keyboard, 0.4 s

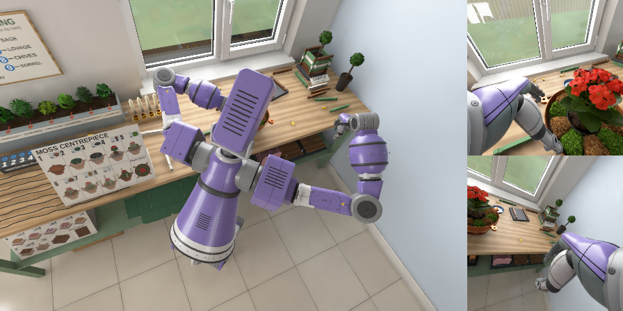R 518 791 644, 1 100 1, 24 -1 97, 22, tips 15 21 124, 15 73 125, 6 43 74, -10 40 66. L 92 961 900, 40 90 18, 41 0 -91, 95, tips 15 10 123, 21 -104 125, 6 -97 126, -10 -40 66. Base. Camera 1947, 8 84 53, 100 -9 0

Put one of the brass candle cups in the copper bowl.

R> x1 L> r9 x7 thumb -1 -11 2 index 0 11 2 middle 0 3 -1
